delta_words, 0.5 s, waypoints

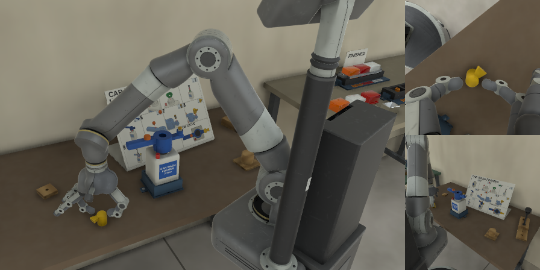R -256 872 947, 1 100 0, -99 1 11, 38, tips 0 -32 158, 30 125 157, 0 30 161, -30 124 157. Base. Camera 911, 3 52 86, 100 -6 0

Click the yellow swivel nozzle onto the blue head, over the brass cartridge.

R right 0 close 15t500506500i500500500m500490500r500500500 B500500500
